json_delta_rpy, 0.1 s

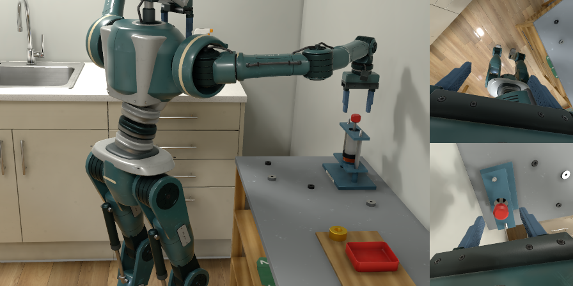R 556 -434 1074, 0 -1 -100, -76 65 0, 68. L 259 126 1270, 0 0 -100, 0 -100 0, 110. Base. Camera -1093 -1340 1626, 68 64 -36, 69 -72 4

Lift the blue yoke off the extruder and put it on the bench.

{"right": {"position": {"x": 0.9, "y": -0.3, "z": -13.1}}}
